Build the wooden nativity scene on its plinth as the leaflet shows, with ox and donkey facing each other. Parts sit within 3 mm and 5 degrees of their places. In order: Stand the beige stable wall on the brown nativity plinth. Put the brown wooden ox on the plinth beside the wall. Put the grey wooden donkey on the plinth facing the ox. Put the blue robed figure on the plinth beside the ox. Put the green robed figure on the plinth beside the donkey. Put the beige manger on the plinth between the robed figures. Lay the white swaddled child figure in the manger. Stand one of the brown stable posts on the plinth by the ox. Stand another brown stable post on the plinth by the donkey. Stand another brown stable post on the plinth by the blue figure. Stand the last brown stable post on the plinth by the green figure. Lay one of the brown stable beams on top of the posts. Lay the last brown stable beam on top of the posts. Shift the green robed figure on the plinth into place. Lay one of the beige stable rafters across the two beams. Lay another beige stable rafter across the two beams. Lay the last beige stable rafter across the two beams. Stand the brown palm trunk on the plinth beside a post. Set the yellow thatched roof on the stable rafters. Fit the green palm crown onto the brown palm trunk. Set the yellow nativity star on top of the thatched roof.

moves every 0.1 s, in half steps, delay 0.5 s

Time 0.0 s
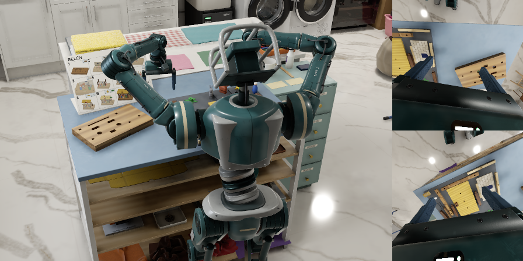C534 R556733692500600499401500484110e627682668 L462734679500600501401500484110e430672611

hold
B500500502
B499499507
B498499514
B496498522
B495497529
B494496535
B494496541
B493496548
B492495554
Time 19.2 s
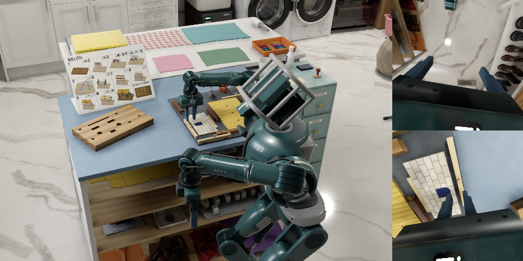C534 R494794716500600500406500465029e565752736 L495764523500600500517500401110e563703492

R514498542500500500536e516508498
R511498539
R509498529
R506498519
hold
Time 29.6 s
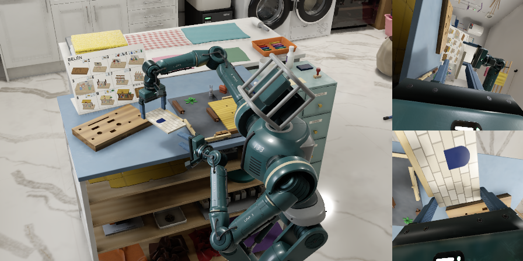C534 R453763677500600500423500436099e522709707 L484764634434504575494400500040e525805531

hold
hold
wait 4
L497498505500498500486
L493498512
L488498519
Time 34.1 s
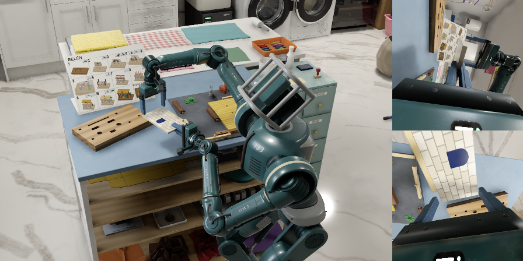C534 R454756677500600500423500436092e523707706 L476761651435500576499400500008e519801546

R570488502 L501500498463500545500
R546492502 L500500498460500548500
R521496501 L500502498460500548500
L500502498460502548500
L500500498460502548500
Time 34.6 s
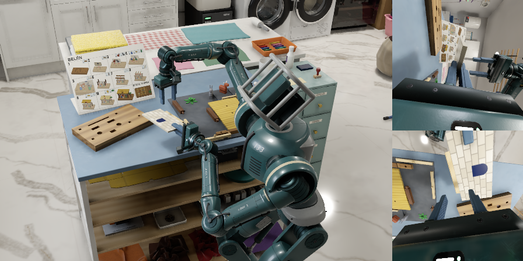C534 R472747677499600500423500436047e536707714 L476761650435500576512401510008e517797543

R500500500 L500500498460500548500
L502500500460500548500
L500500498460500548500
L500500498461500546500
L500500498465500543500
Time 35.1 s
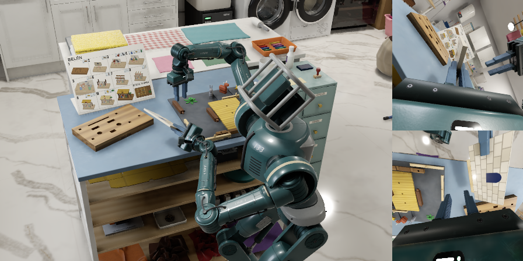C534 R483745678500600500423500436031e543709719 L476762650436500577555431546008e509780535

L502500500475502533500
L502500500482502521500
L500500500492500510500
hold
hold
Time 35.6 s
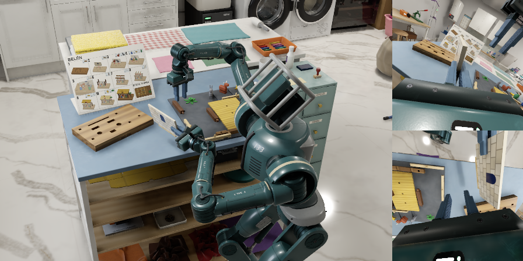C534 R483745678500600500423500436031e543709719 L476762649436500577575482563008e506764533

L500498500500500500500
hold
hold
hold
hold
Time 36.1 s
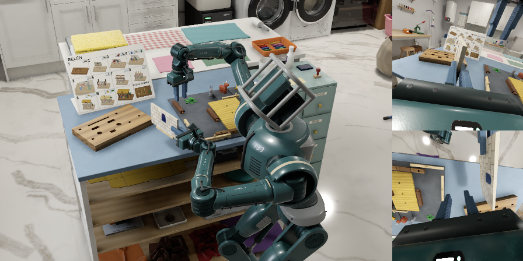C534 R483745678500600500423500436031e543709719 L476762649436500577577500564008e506761533

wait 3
R492500494
R484500483
R471500472
R458500462498500500500
R453500456
R451500456498500500500
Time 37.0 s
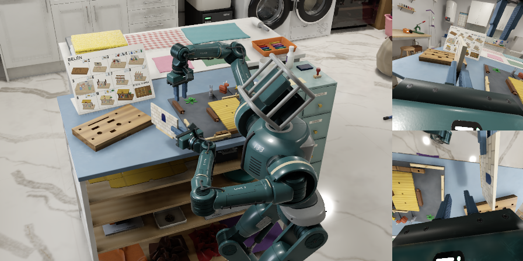C534 R483745677500600500423500436031e543709718 L476762649436500577577500564008e505760533

R456502459
R463506465498500500500
R474514477
R487520489
R495524495
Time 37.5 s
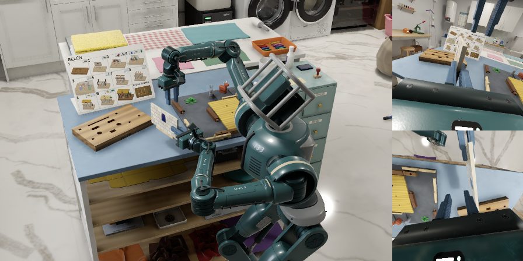C534 R473745668500600500423500436031e536703711 L476762649436500577577500564008e505760533

R498528499
R500528500
R500526500
R502520501
R500512502
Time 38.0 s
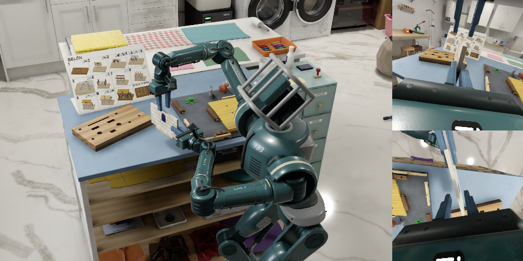C534 R466749661500600499423499436031e528701703 L476762649436500577577500564008e505760533

R500506500
hold
hold
hold
R500500500500500500470
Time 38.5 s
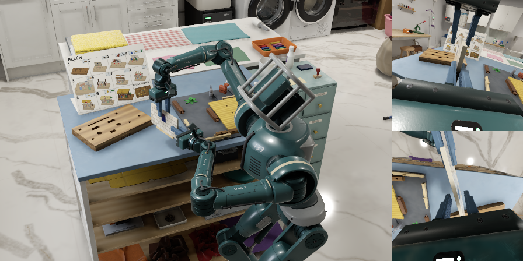C534 R466755662500600499423499436031e528703705 L476762649436500577577500564008e505760533

hold
hold
hold
hold
hold
hold
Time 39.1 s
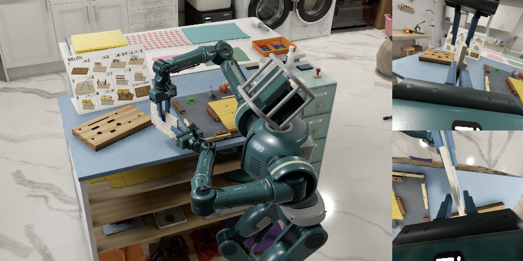C534 R466755661500600499423499436024e527703705 L476762649436500577577500564008e505760533

hold
L502498500500500502523
hold
L500500500
R500498500
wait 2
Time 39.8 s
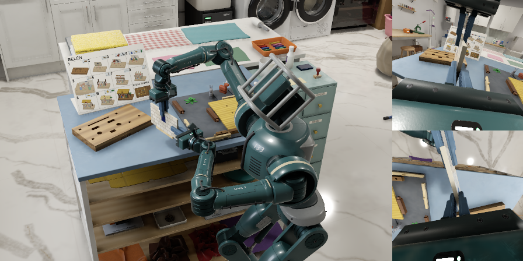C534 R466755661500600499423499436007e527703705 L476762649436500577577500564008e505760533

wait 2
L508500490
L518500479
L524500462500498500500
L526500445500494500500
L518500428500486500500
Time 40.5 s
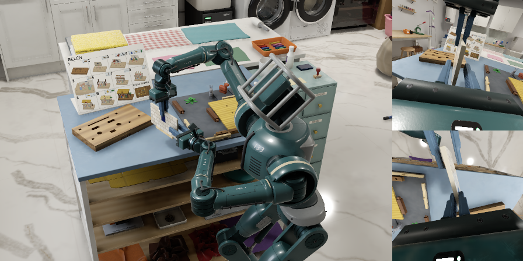C534 R466755661500600499423499436007e527703705 L476762649436499577577500564031e506760533

L503500417500476500500
L487500407500468500500
L475502399500462500500
R500500500 L472500396500458500500
L472500396500458500500
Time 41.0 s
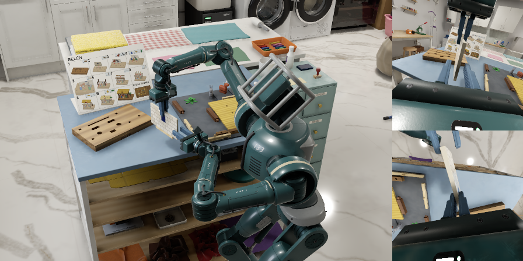C534 R466755661500600499423499436007e527703705 L481762641434499575575500566031e507761526

L474500395500458500500
L474500395500458500500
L476500399500458500500
L478500406500462500500
L484500430500472500500
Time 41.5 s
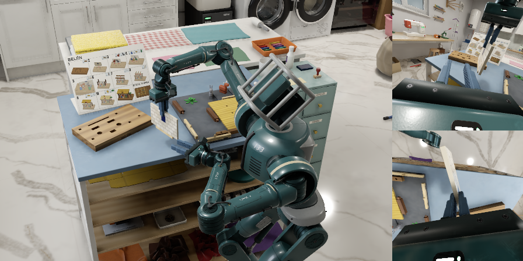C534 R466755661500600499423499436007e527703705 L478762616415499553553500585031e512762513

L489500453500480500500
L495500477
hold
hold
hold
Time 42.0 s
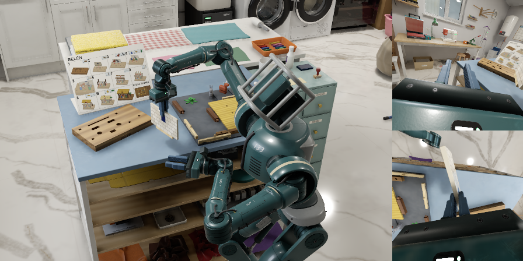C534 R466755661500600499423499436007e527703705 L471762586401499516516500599031e518763503

R501502514500508500500e503510512
R502504534500518500500
R503508559500532500500
R506510579500544500500
R507514591500550500500
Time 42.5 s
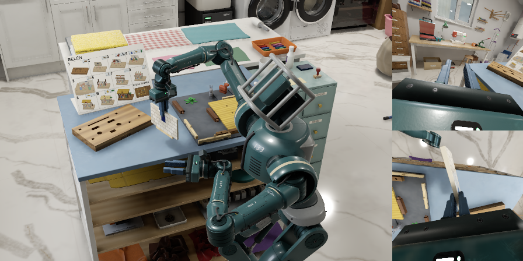C534 R466755661500600499423499436007e527703705 L470762582400499510510500600031e518763502

R508514597500552500500
R509514599502552500500
R509514599502552500500
R509514599502552500500
R509512599502552500500
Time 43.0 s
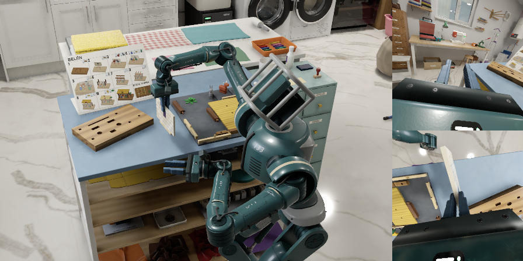C534 R467758679500600498407499464007e534708714 L470762582400499510510500600031e518763502

R509512599502552500500
R509514599502554500500
R509514599500554500500
R509512599500552500500
R508512595502550500500
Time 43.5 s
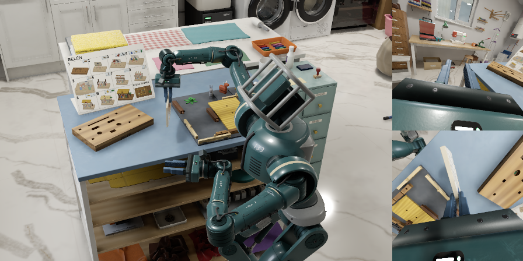C534 R469762706500600499401500514007e542716723 L470762582400499510510500600031e518763502

R508512586502546500500
R505508565502536500500
R504504542502524500500
R501500520
R499500506
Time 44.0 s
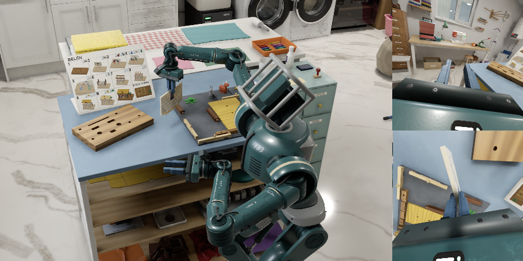C534 R471766730500600499417500556007e545721727 L470762582400499510510500600031e518763502

R500498500500500500500
hold
hold
B506500500
B515501501
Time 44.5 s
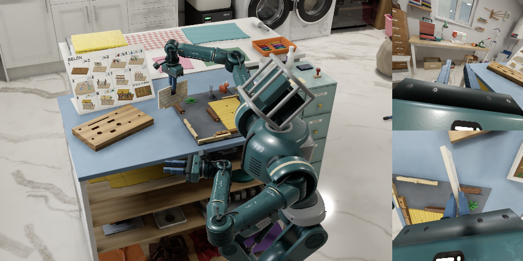C534 R472768743500600500433500574007e545723728 L470762582400499510510500600031e518763502

B526502502
B536503503
B545504504
B553505504
B559505504
B563505504
B565505505
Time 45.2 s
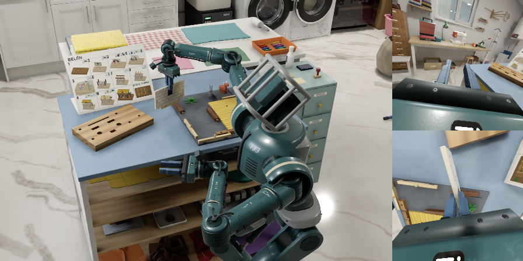C534 R466767741500600500432500574007e539723726 L465762580400499509509500600031e513763501

R500500500 B566505505
B565506505
B562506505
B557505505
B551504504
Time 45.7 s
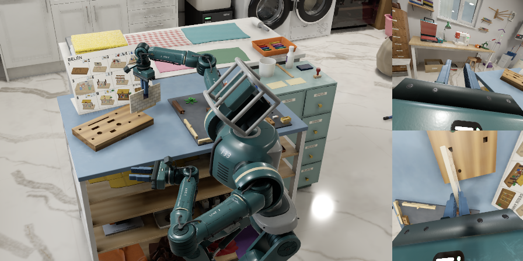C534 R431767730500600500431500573007e501723716 L433762570400500508508500600031e479763490

B544503503
B536503502
B526502502
B515501501
hold
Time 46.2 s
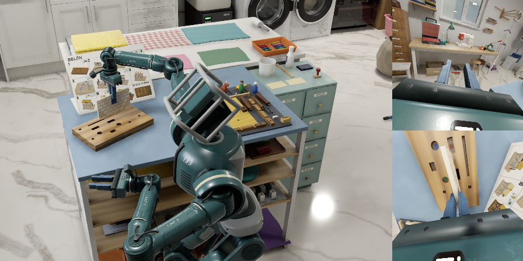C534 R399767719500600500430500571007e472723707 L403762559400500506506500600031e454763481

hold
hold
hold
hold
hold
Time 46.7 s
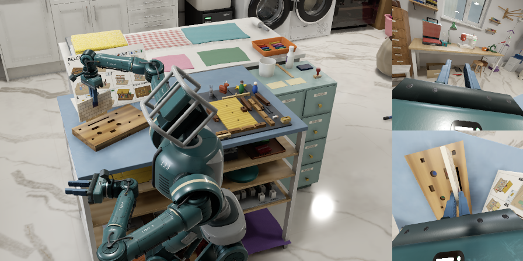C534 R380768713500600500429500571007e454723702 L386762553400500505505500600031e438763476

R501502506500502500500
R504506509
R505512511500504500500
R505514511
R502516508500502500500
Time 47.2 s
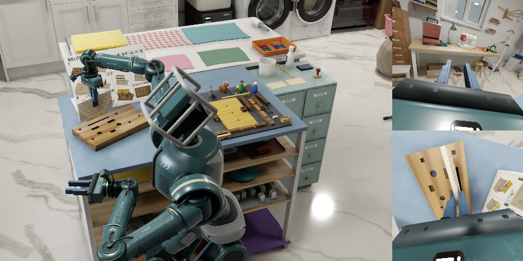C534 R381767714500600500429500571007e454723702 L386762553400500505505500600031e438763476

R500514502
R500510500
R500506500
hold
hold
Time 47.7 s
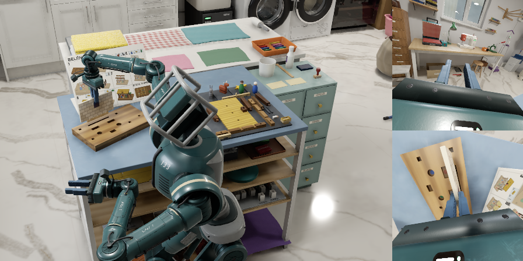C534 R382770716500600500431500572007e455725703 L386762553400499505505500600031e438763476

R500500500
hold
hold
hold
hold
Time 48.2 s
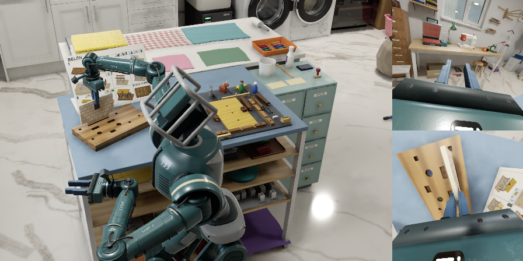C534 R382773716500600500431500573007e455726704 L386762553400499505505500600031e438763476

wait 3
R500500500
hold
R500502502
R500504502
R500506500
R500508500
R500510500
R500510500
R500508500
R500508500
R500510500
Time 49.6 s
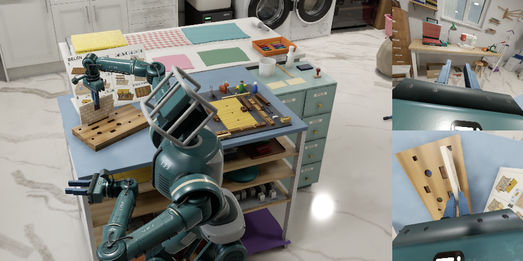C534 R382774717500600500431500573007e455727704 L386762553400499505505500600031e438763476

R500510500
R500508500
R500508500
R500510500
R500510500
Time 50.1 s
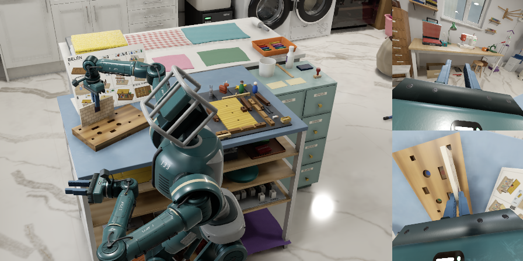C534 R382777717500600500431500573007e456728704 L386762553400499505505500600031e438763476

hold
R500500500
hold
hold
hold
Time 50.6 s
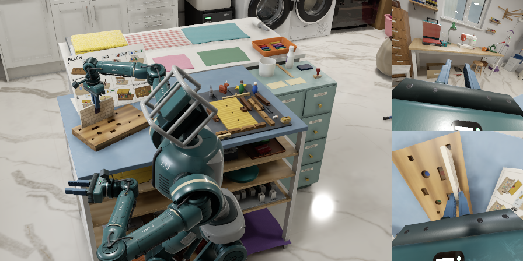C534 R382778717500600500431500573007e456729705 L386762553400499505505500600031e438763476

hold
hold
R502500500500500500510
R502500500500500500509
hold
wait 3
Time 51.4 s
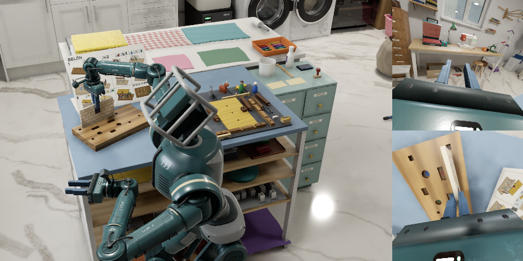C534 R382778717500600500431500573011e456729705 L386762553400499505505500600031e438763476

R500492500
R500482500
R500468500
R500456500500500500518
R500450500
R503450503500502500500
R515460513500512500500
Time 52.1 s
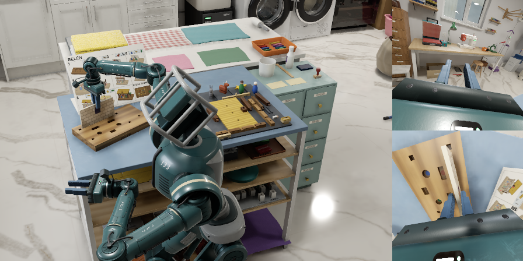C534 R382776717500600500431500573016e456728704 L386762553400499505505500600031e438763476

R529476528500526500500
R550496546500542500500
R565514561500554500500
R575524569500562500500
R578526572500566500500
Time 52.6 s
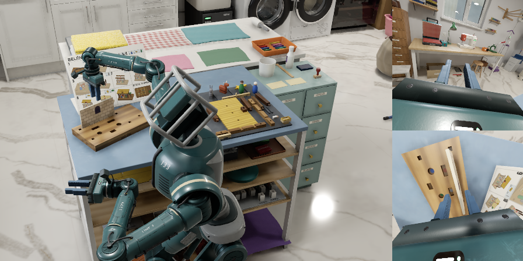C534 R383764718500600500434500575034e456722702 L386762553400499505505500600031e438763476

R579526574500566500500
R581526576500568498500
R581528574500568498500
R579526574500566500500
R576524571500562500500
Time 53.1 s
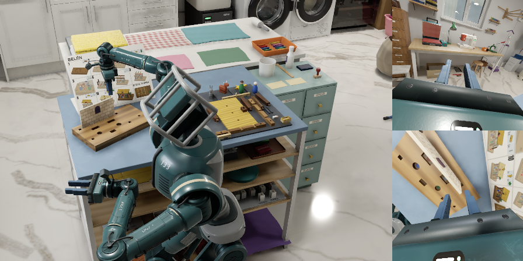C534 R398767732499600500473500596034e466726706 L386762553400499505505500600031e438763476

R568522564501558498500
R550518548501544498500
R534510531500528500500
R518504514500514500500
R505502505
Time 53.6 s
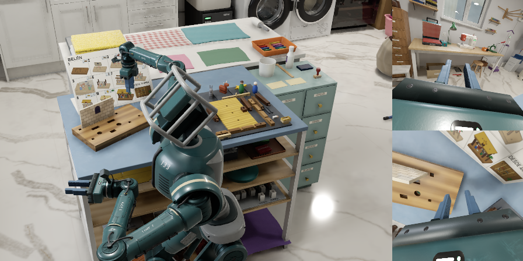C534 R420774753499600499536501593034e478726706 L386762553400499505505500600031e438763476

hold
hold
hold
B495499500
B487498500
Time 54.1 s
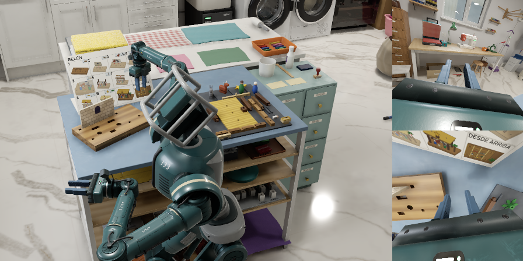C534 R431777762500600499562501578034e481727706 L386762553400499505505500600031e438763476

B478497500
B469495499
B461494499
B454493499
B448492499
B442491499
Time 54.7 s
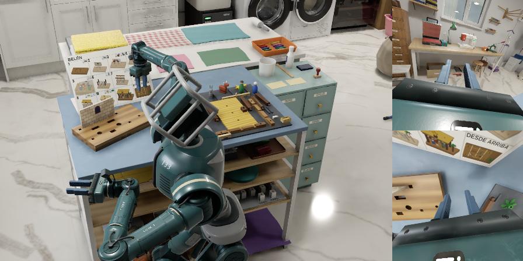C534 R434777763500600500562500578034e485727708 L390762554400500505505500600031e443763478

B438490499
B435490499
B433490498
B432489498
B433489499
